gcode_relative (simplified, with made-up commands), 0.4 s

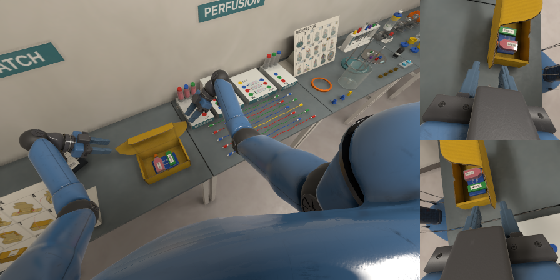R 631 -110 997, -10 69 -72, 99 9 -5, 37. L 592 274 995, 7 -68 -73, -99 -10 0, 38. Base. Camera 96 -21 1668, 48 -17 -86, -33 -94 0

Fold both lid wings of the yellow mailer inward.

T1 G91 G1 X1.0 Y-1.3 Z-2.8 A-0.5 B-1.6 C0.9 S37.2
